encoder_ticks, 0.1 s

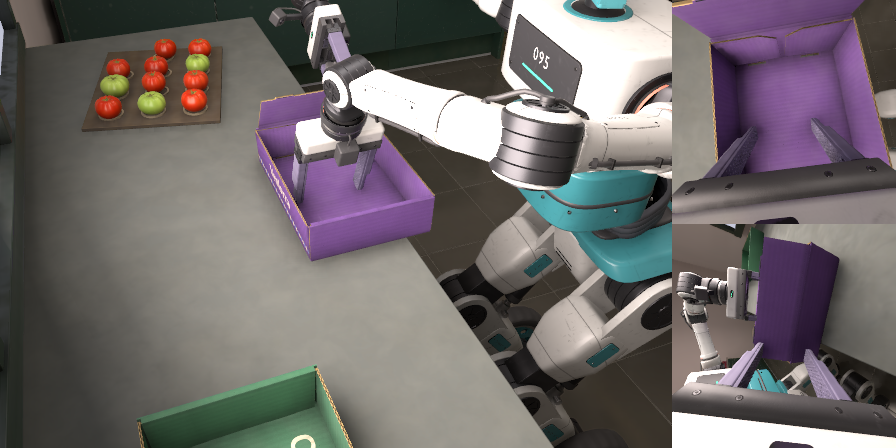R joints 102 75 -104 99 -26 72 5, 405 -204 94, -9 88 -47, 5 -46 -88, 76. L joints 107 18 -105 88 -67 62 -19, 483 -37 18, 4 -35 -94, -99 -11 0, 99. Torso joints 215. Base. Camera 689 837 673, -19 -75 -63, -97 24 0
3203,2899,859,3178,1757,2872,2106,76,3262,2254,854,3053,1284,2749,1834,99,215,0,0,2048

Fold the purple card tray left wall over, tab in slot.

3230,2890,817,3199,1777,2834,2101,76,3255,2251,846,3056,1277,2742,1838,99,213,0,0,2048
